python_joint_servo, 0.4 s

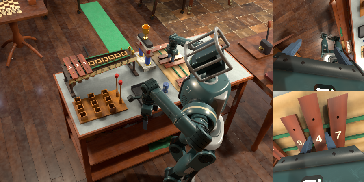R joints -4 69 3 52 -106 76 104, 283 -709 25, 0 0 -100, -62 78 0, 41. L joints 3 126 30 117 -43 98 -140, 292 297 459, 0 0 -100, 0 -100 0, 110. Torso joints 444. Base. Camera 159 1213 1577, 14 -69 -71, -97 -23 2
right.servo_j([-0.071, 1.209, 0.049, 0.912, -1.843, 1.332, 1.823])
right.gripper.move(0.041)
left.servo_j([0.058, 2.197, 0.529, 2.042, -0.743, 1.714, -2.451])
left.gripper.move(0.110)
torso.move(0.444)
base.move(0.000, 0.000, 0.000)

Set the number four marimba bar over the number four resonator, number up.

right.servo_j([-0.130, 1.241, 0.092, 0.955, -1.813, 1.346, 1.845])
right.gripper.move(0.031)
left.servo_j([0.061, 2.194, 0.527, 2.043, -0.744, 1.715, -2.451])
